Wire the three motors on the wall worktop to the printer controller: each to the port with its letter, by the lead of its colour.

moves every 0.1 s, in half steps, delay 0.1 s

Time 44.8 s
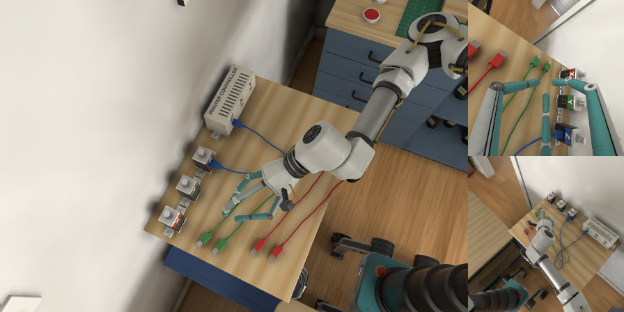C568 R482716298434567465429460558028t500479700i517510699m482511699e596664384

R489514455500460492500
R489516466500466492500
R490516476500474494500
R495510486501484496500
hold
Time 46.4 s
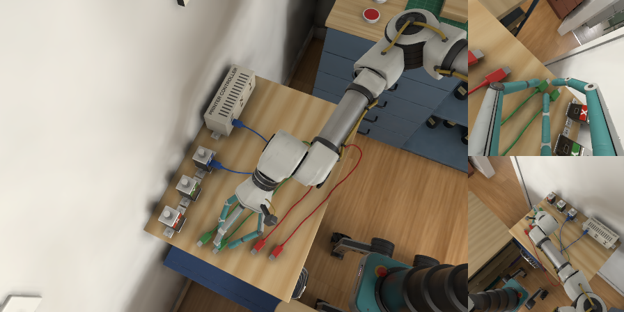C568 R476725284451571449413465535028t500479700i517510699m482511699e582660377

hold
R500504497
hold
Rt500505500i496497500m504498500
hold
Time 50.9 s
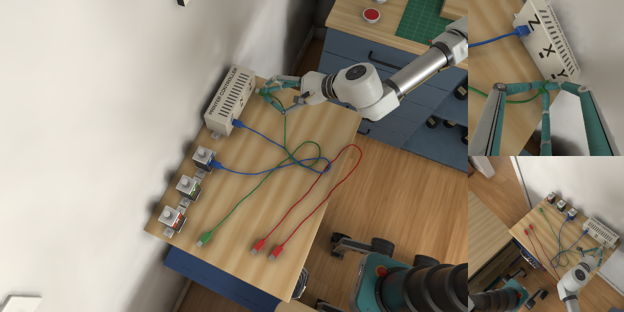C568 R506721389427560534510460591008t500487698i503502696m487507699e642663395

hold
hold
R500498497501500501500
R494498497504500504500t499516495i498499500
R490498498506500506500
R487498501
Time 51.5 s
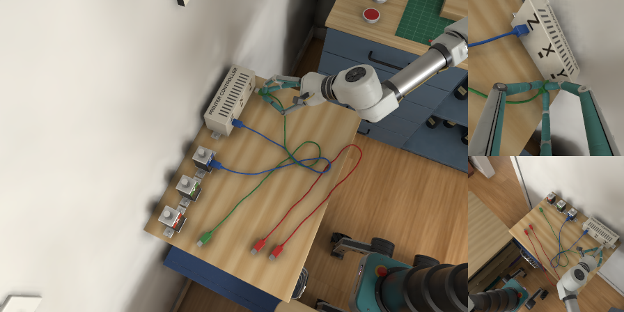C568 R505721389427558536511459590008t500487698i504502696m488507698e641664395

R489498503t499517494
R489498503
R489496503t499516494m518481490
R489496503
R490496504t499517494i498499500
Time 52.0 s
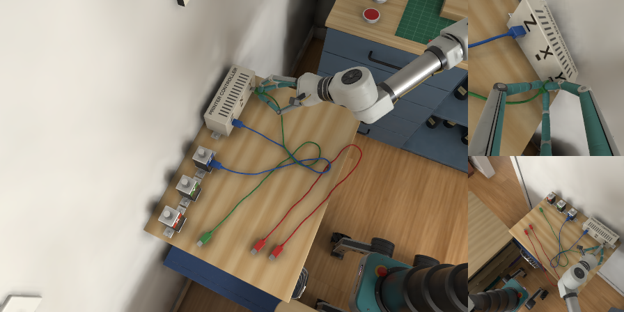C568 R502721390426557536512458590008t500487698i504502696m488507699e640665394

R490496504
R490496504t499517494i497498499m519480489
R487496507t499518493i495497498m520479488
R486496508t499518493i496497498
R484496510t499518493m520480489
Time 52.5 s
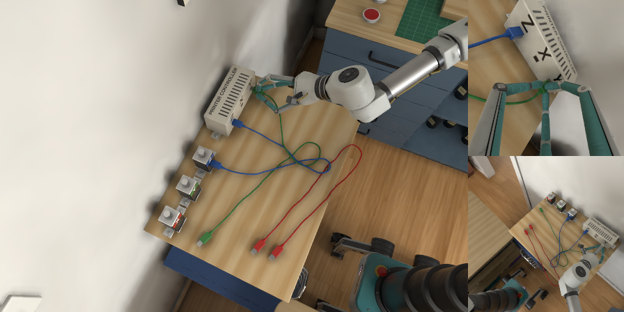C568 R501721391426557536512458590008t500486698i503501696m487506698e638666394

R487496507t499518493i497498499
Rt499519493i498499500
Rt499519493
Rt499519493
Rt499519493
Rt499519494
R493498504t499510497i499500500m511491495
R496498501t500500499i499500500m500500501
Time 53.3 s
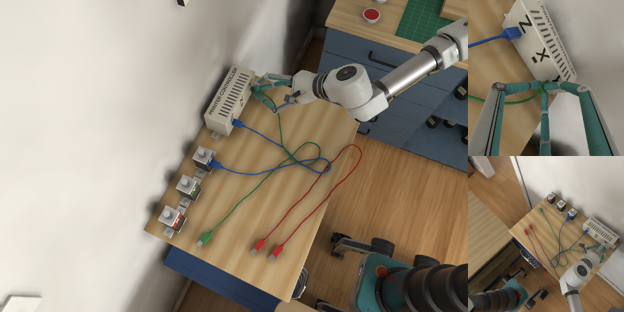C568 R500721391426557536511458590009t500485698i503500696m486505698e638666394

R499498499t500499500i501501500m499500500
R501498496t500499500i502501500m499500500e504494501
R507498493500500503500t500499500i503501500m499500499e508492503
R514496492501500504500t500498500i503501500m499501500
R521498488501500507500t500498500m499501500
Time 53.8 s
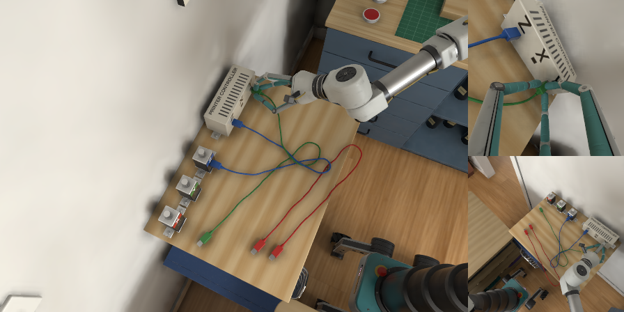C568 R500721391425556536512458590015t500482698i506502696m484506698e638665394

R528502486504500510500t500499500m499500500
R526502486i506504501m500501500
R517502489503498506500t500500501i509506503m500502501
Rt500499501i508506503
Ri505504502m499502501
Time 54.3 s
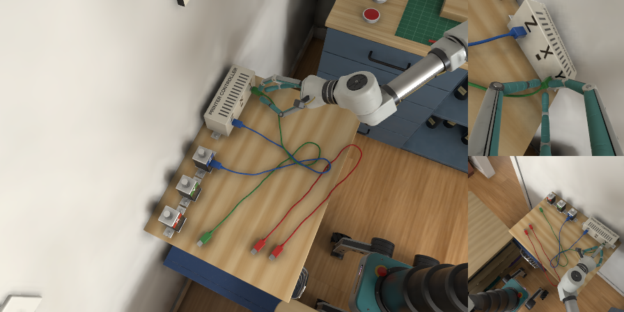C568 R504721389423552537514457589024t500480699i515508698m483509699e643666394

R501496499i503502501
hold
R500498497i499500500m501500500
R496500496t500504499i493497498m507496498
Rt500501500i498499500m502499500
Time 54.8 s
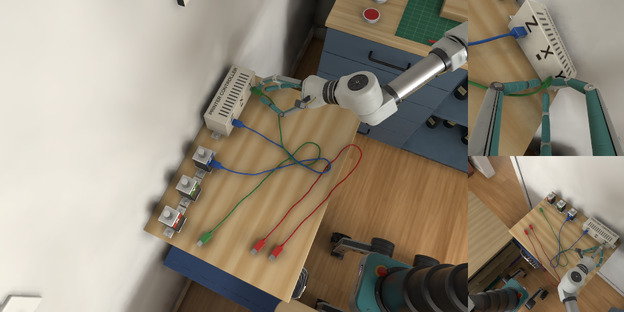C568 R504722389423552537514457589022t500481699i515509699m485508699e643666394

R497500497t500503501i497498501m503498501
Rt500503501m502499501
Rt500504500
Rt500506498i493496497m508496497
Rt500501500i499500500m500501500
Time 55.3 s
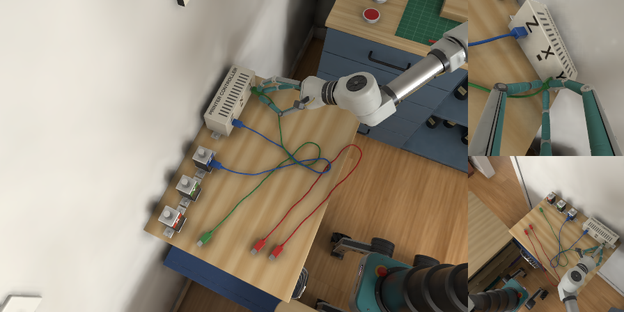C568 R504722389423552537514457589010t500487699i510506699m490505699e642666394

Ri500500501m499500500
Rt500504499i496498499m504497499
Rt500511496i487492494m514492495
Rt500501501i501500501m500500501
R499496499t500502500i499499500m503498499
R493496501t500504499i496498499m507496498
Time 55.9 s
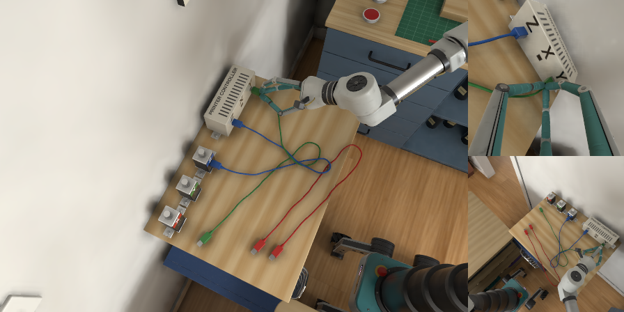C568 R504722389423552537514457589004t500490699i506503698m492505699e642666394

R490494507t500506498i493496498m508495497
R489492511
R487492513
R486492514t500504499i499500500m507498498
R483492517t500503499i501501500m506499499
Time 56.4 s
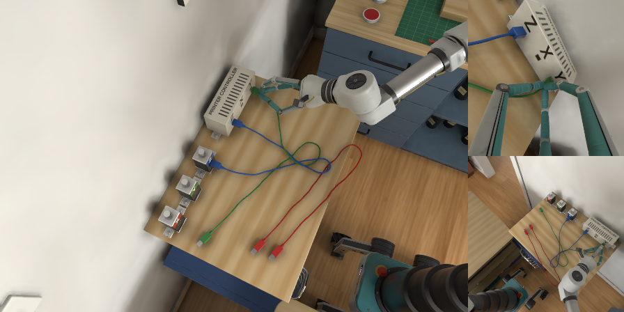C568 R503721390423552536513457589002t500489699i502500697m490503699e642666394

R481492518t500503499i502502501m505500499
R483492517t500505499m506500499
Rt500510498i496498499m510497497
hold
hold
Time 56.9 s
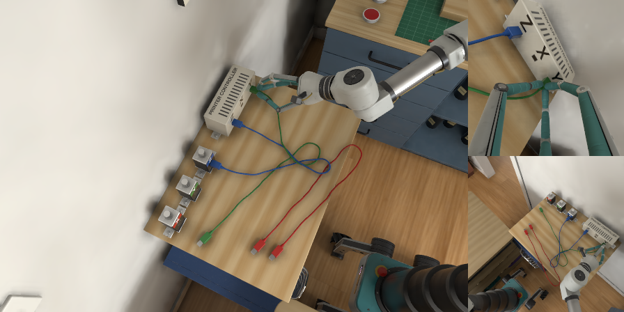C568 R502721391423552536513458590004t500487699i502501698m491504699e642665394

hold
R491496506t500508498i499500499m508497497
R497496503t500502499i506503501m501500499
R503496497t500495500i514508502m494504500
R510494490t500493501i515509502m491506501
R516482468t500493501
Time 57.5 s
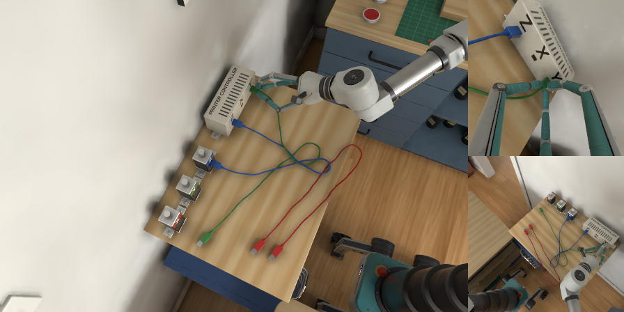C568 R503720391423552536513457589020t500483699i514508699m486508699e642665394

R519468439500496500500
R513458412500484497500t500499500i501500500m499501500e504482507
R504458393502470493500e500476508
R492464382503460492500e491478508
R483470380502454490500
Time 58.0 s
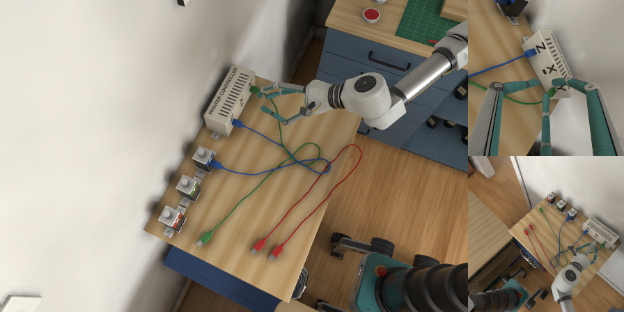C568 R504714373420554526500456590028t500479700i518510699m482510700e642663395

R475476379502454490500
R471482384502454490500
R466486385502454490500e455490502
R463488388500454492500e446486502
R461492391502454490500
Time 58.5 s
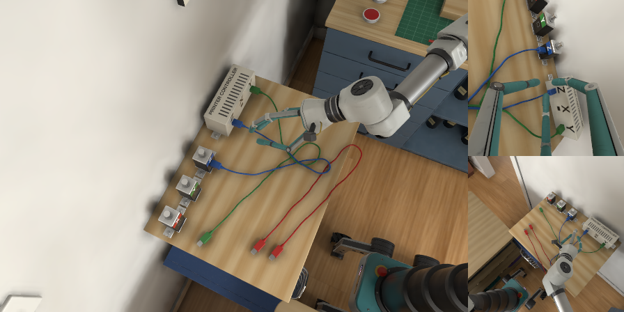C568 R498711347420559499467456584028t500479700i518510699m482510700e632662395

R456496392502454490500
R451498392502452490500
R449500393502452490500
R445504395502454490500e405470486
R443506396502454490500e397462480
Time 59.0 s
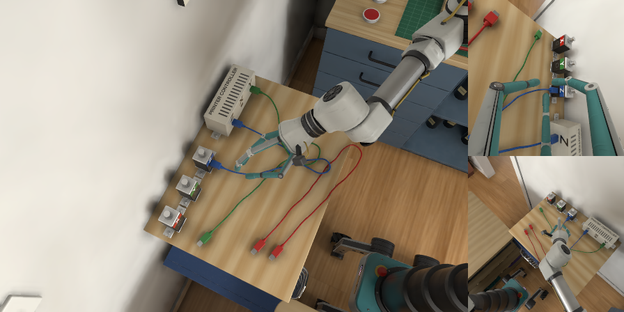C568 R488711322429565473437459566028t500479700i518510699m482510700e614659393

R438512396502454490500e389458472
R436516397502454490500e386456463
R435520404502458490500
R439522411500462492500
R449526427500474494500
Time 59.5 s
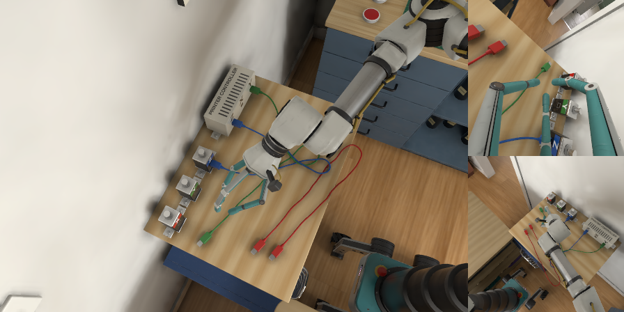C568 R475716300446570453417464542028t500479700i518510699m482510700e589651384

R461526446500486497500
R479520467
hold
hold
hold
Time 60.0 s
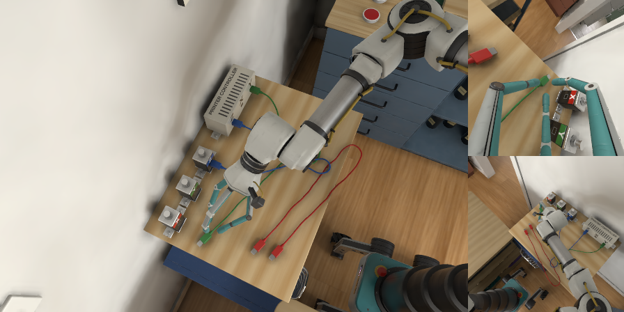C568 R470720293450570450414465536028t500479700i518510699m482510700e582652379

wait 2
R493500490
R485504481
R479514473
R478522474503498500500
R485528479e480510480
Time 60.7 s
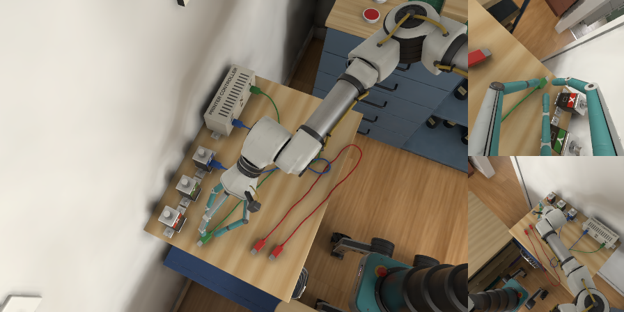C568 R467722290450571450414465536028t500479700i518510699m482510700e578653376

R490530487e486510486
R497528491e494510491
R500522497
R500512497
hold
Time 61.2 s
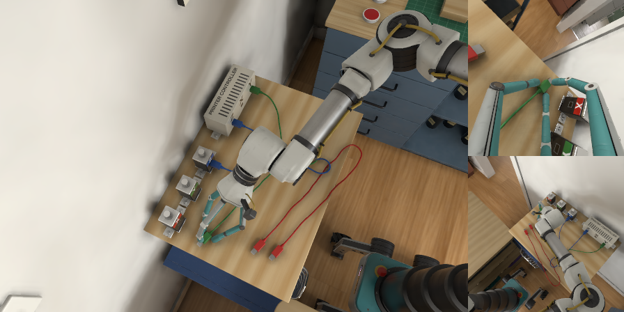C568 R465728288450571450413464535028t500479700i518510699m482510700e576655374

hold
Rt500503500i498499500m503499500
Rt500505500i496498500m504497500
Rt500505500i496498500m504497500
Rt500505500i496498500m504497500
Rt500503499i497498499m504498499
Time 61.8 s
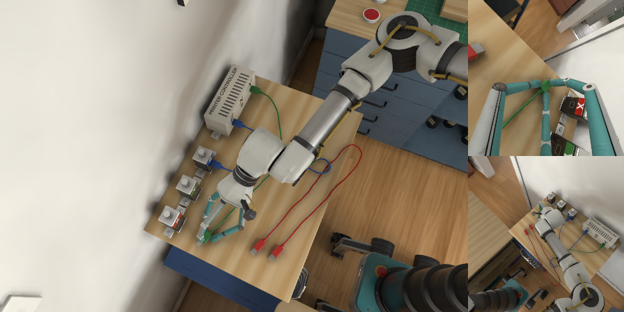C568 R465728288451571450413465535019t500484700i514508699m486508700e576655373

Rt500509497i489494496m513492495
Rt500516493i481489491m521487490
Rt500518493i481489491m522484489
R503498497i487492494m521483489
Rt500510497i496497499m514486493
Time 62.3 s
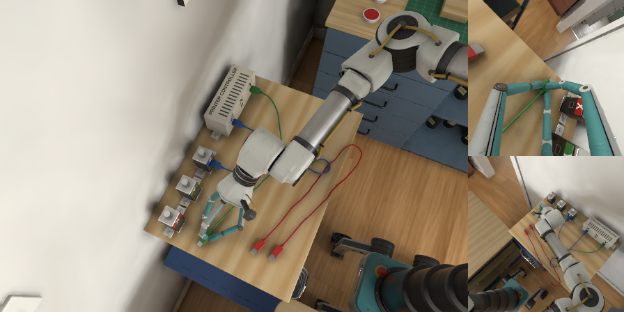C568 R465728288450571450413464535008t500488698i504503695m489509699e576655373

Ri496498499m514485493
hold
Rt500511496m513485493
hold
R501496499500502500500m513484493
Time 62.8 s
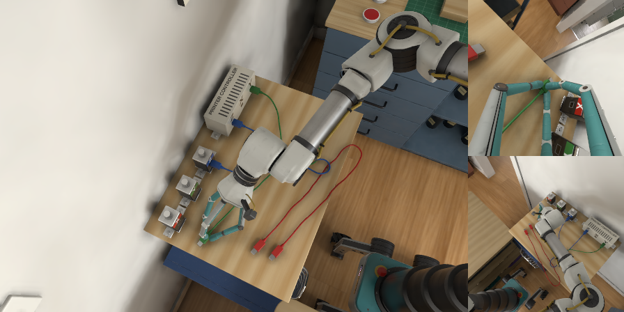C568 R465728288450571450413464535009t500487698i504503695m489509699e577655374

R503484497500508500500
R504470499499514501500
R510458502500524503500i496499499m513483492
R514454509500534506500
R517458512500542506500i497500500
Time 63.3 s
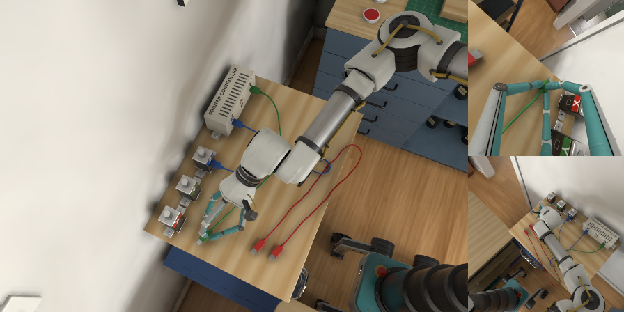C568 R466723289445570455417464544008t500487698i504502695m488508699e580658375

R520468514498546507500
R520476517498548507500
R518484519498550507500t500513495i496500499m514482491e526556492
R518488519498550507500t500514495i496499499m515481491e517552486
R517492520500548508500
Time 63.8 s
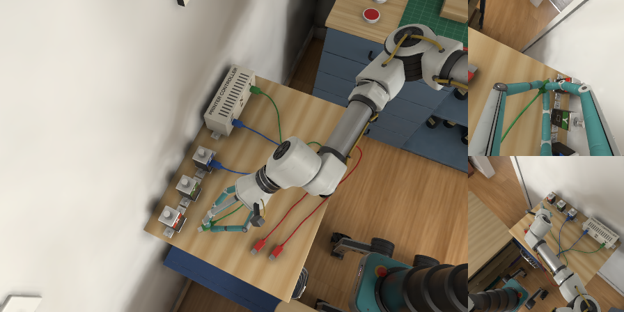C568 R469717295430567476439461569008t500487698i503503696m487507699e586670374

R517496520500548508500m516481491
R515500521500548506500t500515494i496499498m517480490
R512504521500548506500i495498498
R510506521500548506500t499516494m518480489e491540462
R507508524500548508500e486536460
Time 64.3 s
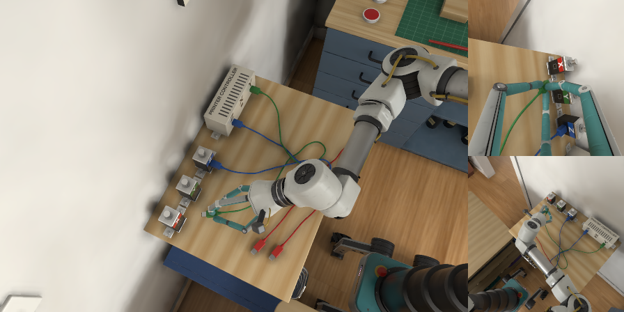C568 R471717302423564502468460586008t500487698i503502695m487507699e586681368

R503510523500548508500m518479489e482534456
R497514523500546506500e479534450
R488516522500544506500e477528450
R481516518500536503500
R480518514500528503500t499517494
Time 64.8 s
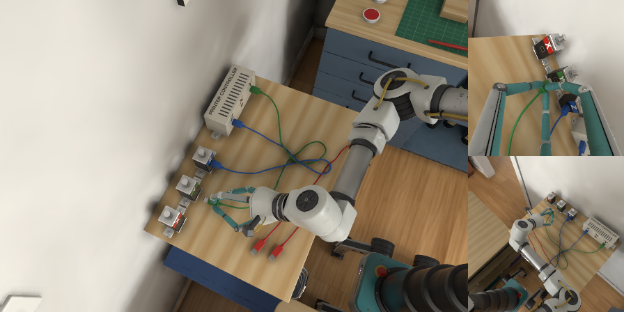C568 R471720309425560527501460592008t500487698i503502695m487507699e581687357

R484510507t499517494m519478489
R493504501501508501500t499517494i494497498
Rt499517494m519478488
R501498499
hold
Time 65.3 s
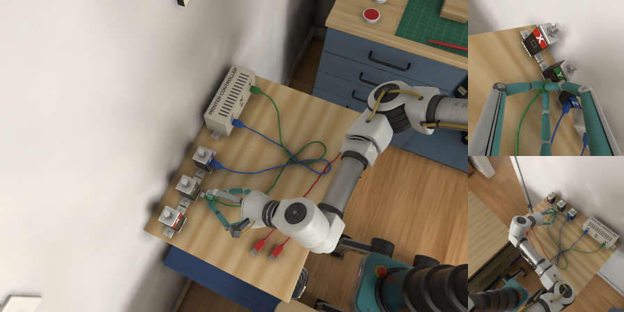C568 R468722311428560535511460591008t500487698i503502696m487507699e579688354

Rt499517494i495498498
R496500499506500503500
R493500498510502504500
R489500500t499517494i496498499m520478488
R487498501
R487498504503500500500
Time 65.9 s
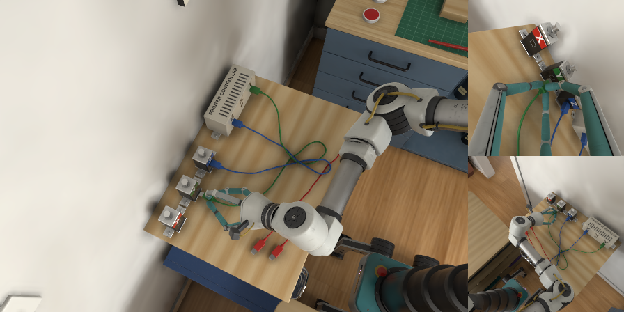C568 R467722312427557538512456589008t500487698i503502696m487507699e578688352

R490498504
R490498504
R490498504
R490496504
R490496504t499517494i497498499
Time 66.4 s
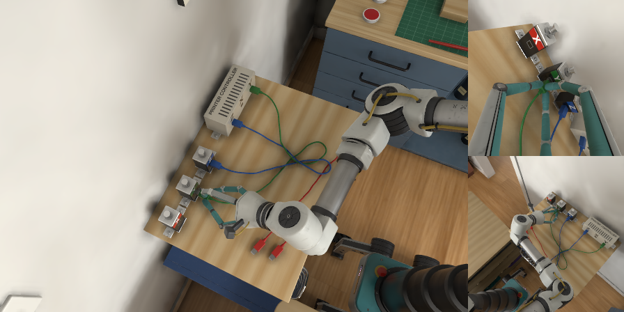C568 R465722313427557538512455589008t500487698i503502696m487507699e577688352

R487498507t499517494i498498499
R487498510t499517494
R486498511t499517494m521480488
R487498510t499518494i498499500e497490506
Rt499518494
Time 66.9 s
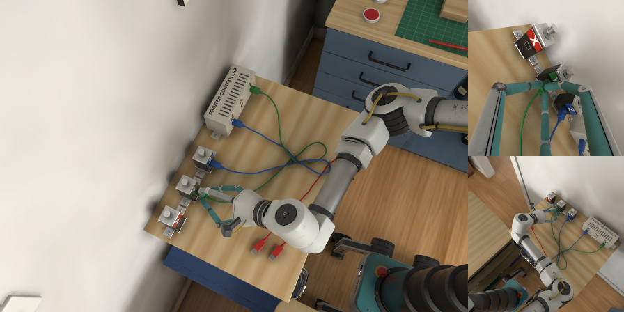C568 R463722314427557538511455589008t500486698i503501695m487505698e577687352

Rt499518494
Rt499518494
Rt499518494i499499500
Rt499518494
Rt499514496m516485493
R494498506t500505499i499500500m506495498
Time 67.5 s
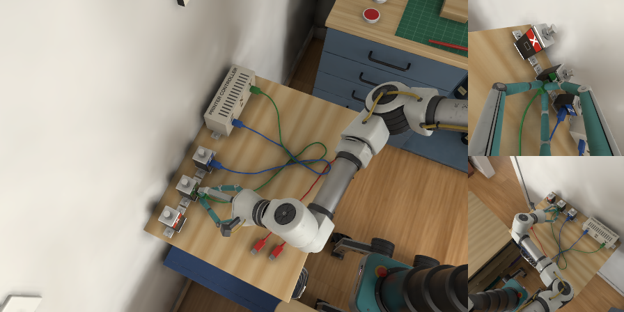C568 R463722314427557538511456589008t500486698i503501696m486505698e577687352

R497498500t500499500i501500500m500501500
R499498499i502501500m499501500
R503498494t500499500
R511498492500500506500t500498500i503502501m499500500
R520498489500500508500t500497500m498500500
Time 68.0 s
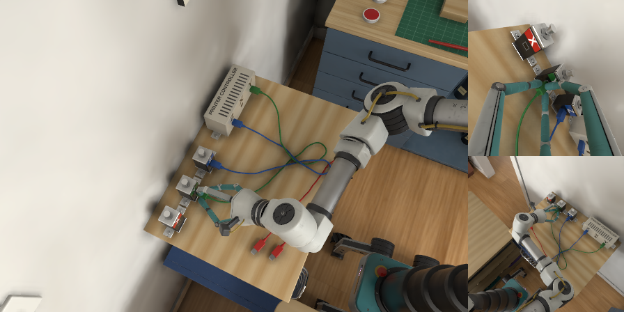C568 R462722314427557538512455589013t500483699i504502696m484507699e577687352

R527502488500498511500i502501500
R528502486498498513500t500501500i502501500
R523502489t500501500i508505501m500502500
Rt500499501i509506503
Ri507505503m500502501
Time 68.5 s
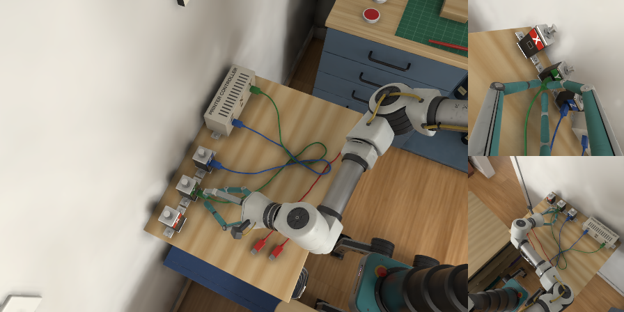C568 R467722312423552537514457589020t500482699i511506697m482508699e581690354

Ri504502502
Rt500499500i502501501
Rt500503500i499499500m503499500
R500498497t500504499i496498499m505498499
R499500496t500508498i490494497m510495497
Rt500504500i497498500m503498500
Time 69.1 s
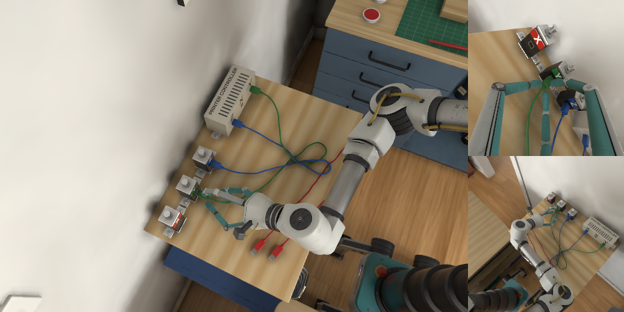C568 R467722312423552537514457589015t500485698i512507698m488507698e581690353

Rt500502500i498499500m503499500
Rt500507498i492496497m509495497
Rt500501500i499500500m501499500
Rt500503499i495497499m505497498
Rt500507498i492495497m509495497
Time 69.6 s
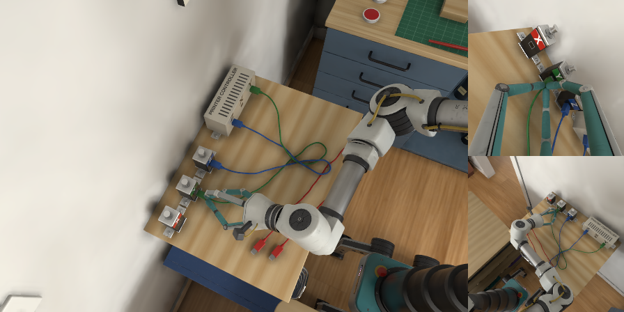C568 R467723312423552537514457589004t500490698i506504697m493504697e581691353

Rt500505499i494496498m506496498
Rt500504499i495497498m506496498
R496498501t500504499i494497498m507496497e496492507
R493496504m507496498
R489496508i495497499
R487496513t500505499i494497498
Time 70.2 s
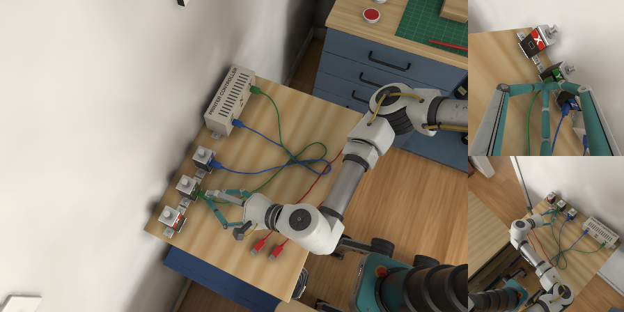C568 R467722312423552537514457589000t500493698i504502697m493502697e581690354

R484496515m509497497
R483496520i495497498
R480496522t500504498i496498498m508498498
R480496525t500504499i497499499m507499499
R478496524t500505499i496498499
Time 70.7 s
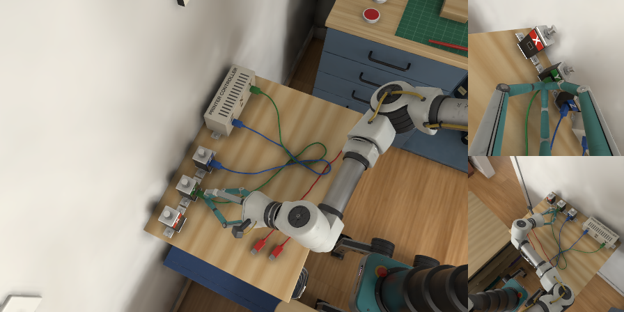C568 R466722313423552536513458590000t500491697i503501697m493501697e581689355

Rt500509498i491496496m512496496
Rt500512497i489494495m515495495
Rt500511497i490495495m514495495
hold
R484500515t500510497i492496496m513496495
R490498510t500505498i497499498m507499497
R494498506t500496501i507505502m497505501
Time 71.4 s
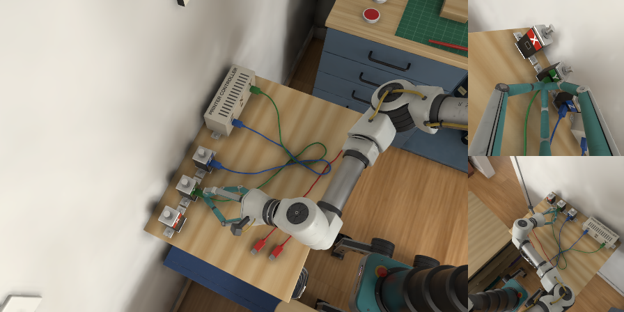C568 R466722313423552536513458590000t500491697i503501696m493501697e581689355

R501498499t500489502i514509503m490509502
R511496492501500501500t500488503i513508503m488510503
R520488486501490499500t500489503m492506502e511492520
R533474482501478496500t500498500m498502500e521480541
R541466485503468494500e533468563
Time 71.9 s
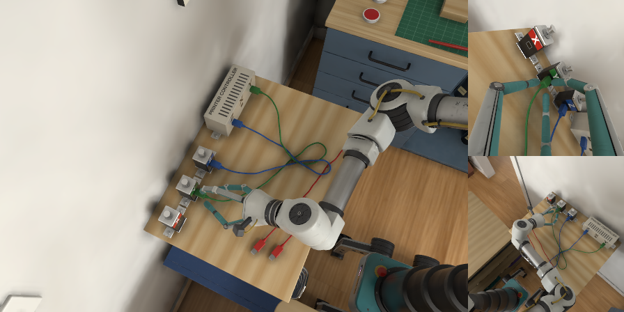C568 R468720312421552533509457590028t500478700i517510700m482511699e582688358

R544470485503460492500e543466573
R548476484503456492500m500500501e548462576
R551480481502454490500e551460573
R555484477502454490500e554458570
R558486474502454490500e553454566
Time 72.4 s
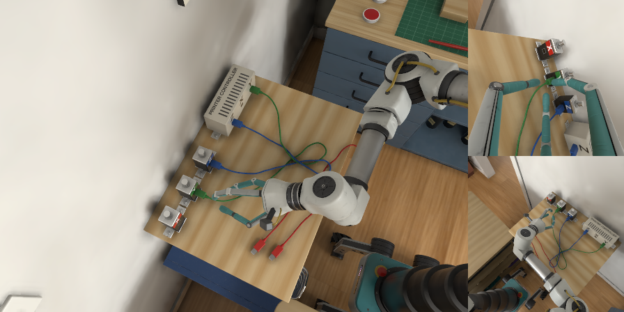C568 R478715307418557508478456587028t500479699i517510700m482510700e592680373

R561490471502454490500
R565492470502452490500
R568494467502452490500
R573498466502452490500
R575500463500454489500e543446544
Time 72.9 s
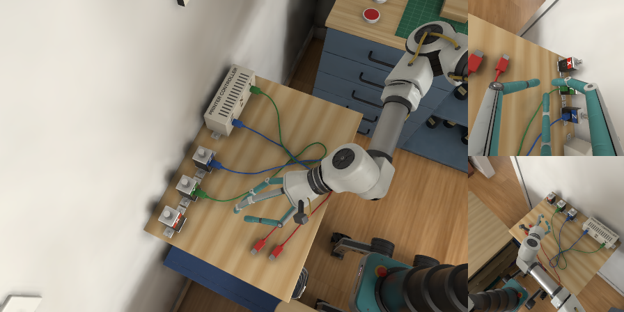C568 R491715300423562484449457575028t500479699i517510700m483510700e601673382

R576500460502454490500e538444542
R577504459502454490500
R576508457502454490500
R568512459502456490500
R556514460502458490500
